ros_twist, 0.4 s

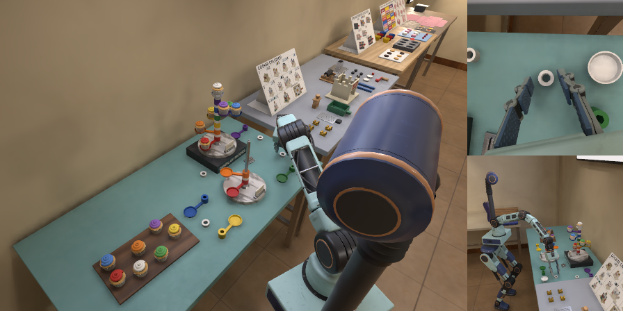R 698 -366 45, 27 -34 -90, -78 -63 0, 48. Base. Camera -186 472 996, 65 -40 -64, -49 -87 4

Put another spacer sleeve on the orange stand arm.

twist: {linear: {x: 0.012, y: -0.014, z: -0.037}, angular: {x: 0.01, y: -0.02, z: 0.01}}
gripper: {position: 0.008}
cmd_vel: {linear: {x: 0.000, y: 0.000}, angular: {z: 0.000}}
